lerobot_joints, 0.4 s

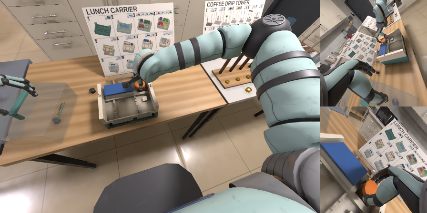R joints 101 49 -91 111 74 -80 114, 539 -57 96, 0 1 -100, 99 10 0, 36, tips 13 15 104, 17 63 105, 3 64 105. L joints 136 106 -123 124 126 -50 -1, 449 283 213, 0 0 -100, -67 74 0, 61, tips 13 -3 104, 18 -76 105, 3 -76 106. Torso joints 170. Base. Camera 179 -21 509, 47 -19 -86, -28 -96 6
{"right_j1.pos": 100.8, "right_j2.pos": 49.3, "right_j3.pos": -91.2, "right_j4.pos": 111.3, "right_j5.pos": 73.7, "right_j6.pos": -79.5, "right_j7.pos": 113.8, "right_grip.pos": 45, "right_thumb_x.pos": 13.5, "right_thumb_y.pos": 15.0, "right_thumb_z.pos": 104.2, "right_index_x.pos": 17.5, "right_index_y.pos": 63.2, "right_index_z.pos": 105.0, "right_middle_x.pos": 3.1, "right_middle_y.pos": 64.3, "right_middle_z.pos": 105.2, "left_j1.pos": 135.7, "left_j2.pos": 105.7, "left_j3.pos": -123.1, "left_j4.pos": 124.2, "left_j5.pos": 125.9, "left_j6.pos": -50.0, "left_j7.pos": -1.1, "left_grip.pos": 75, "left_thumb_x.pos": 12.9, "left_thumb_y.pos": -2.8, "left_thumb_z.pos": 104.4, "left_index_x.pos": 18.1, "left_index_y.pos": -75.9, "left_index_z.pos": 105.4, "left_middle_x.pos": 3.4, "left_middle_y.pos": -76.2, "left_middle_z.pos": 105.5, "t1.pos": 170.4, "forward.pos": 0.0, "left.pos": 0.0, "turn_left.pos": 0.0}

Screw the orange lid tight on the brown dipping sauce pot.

{"right_j1.pos": 106.1, "right_j2.pos": 40.2, "right_j3.pos": -95.6, "right_j4.pos": 105.6, "right_j5.pos": 89.2, "right_j6.pos": -100.4, "right_j7.pos": 148.7, "right_grip.pos": 27, "right_thumb_x.pos": 15.1, "right_thumb_y.pos": 38.5, "right_thumb_z.pos": 98.2, "right_index_x.pos": 16.8, "right_index_y.pos": 48.1, "right_index_z.pos": 102.0, "right_middle_x.pos": 3.5, "right_middle_y.pos": 54.6, "right_middle_z.pos": 103.2, "left_j1.pos": 135.9, "left_j2.pos": 105.6, "left_j3.pos": -123.1, "left_j4.pos": 124.3, "left_j5.pos": 125.9, "left_j6.pos": -50.1, "left_j7.pos": -0.7, "left_grip.pos": 75, "left_thumb_x.pos": 12.9, "left_thumb_y.pos": -3.2, "left_thumb_z.pos": 104.5, "left_index_x.pos": 18.1, "left_index_y.pos": -76.2, "left_index_z.pos": 105.4, "left_middle_x.pos": 3.4, "left_middle_y.pos": -76.4, "left_middle_z.pos": 105.5, "t1.pos": 170.0, "forward.pos": -0.1, "left.pos": -0.1, "turn_left.pos": 0.0}
